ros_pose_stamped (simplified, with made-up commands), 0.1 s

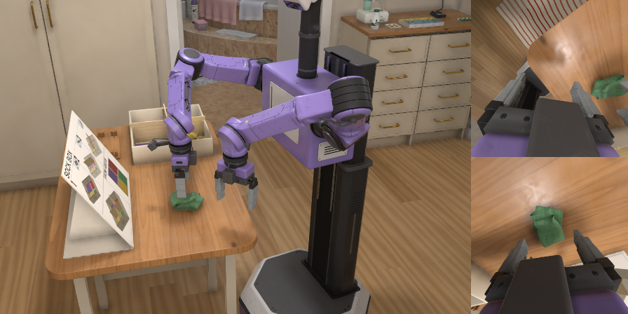R 486 14 77, 0 0 -100, 41 91 0, 94. L 387 200 107, 0 0 -100, 58 -81 0, 94. Base. Camera 864 1317 917, -34 -81 -48, -92 40 -1
right_pose: {position: {x: 0.4864, y: 0.0135, z: 0.0768}, orientation: {x: 0.210, y: 0.978, z: -0.001, w: 0.000}}
right_gripper: {position: 0.0940}
left_pose: {position: {x: 0.3867, y: 0.2000, z: 0.1065}, orientation: {x: -0.952, y: -0.307, z: 0.001, w: 0.000}}
left_gripper: {position: 0.0939}
base: {forward: 0.0000, left: 0.0000, turn_left: 0.000}

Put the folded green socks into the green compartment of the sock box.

right_pose: {position: {x: 0.4835, y: 0.0128, z: 0.0442}, orientation: {x: 0.203, y: 0.979, z: -0.001, w: 0.000}}
left_pose: {position: {x: 0.3869, y: 0.1999, z: 0.1065}, orientation: {x: -0.952, y: -0.307, z: 0.001, w: 0.000}}
